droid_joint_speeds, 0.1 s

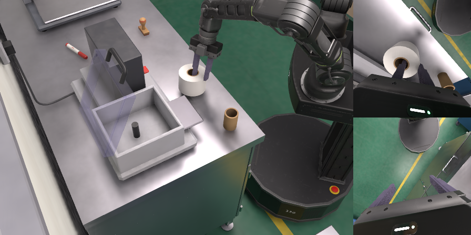R joints -86 14 -82 106 -7 74 6, 434 -198 217, 0 0 -100, 0 100 0, 110. L joints 12 25 28 106 -53 69 116, 508 222 94, 7 28 -96, -97 26 0, 38. Torso joints 535. Camera 283 1223 1133, 19 -59 -79, -96 -28 -2

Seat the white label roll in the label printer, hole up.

[0.01, 0.00, 0.00, 0.00, 0.00, 0.00, 0.00, 0.00, -0.06, -0.14, 0.04, -0.13, 0.13, 0.22, -0.13, 0.99, 0.000]
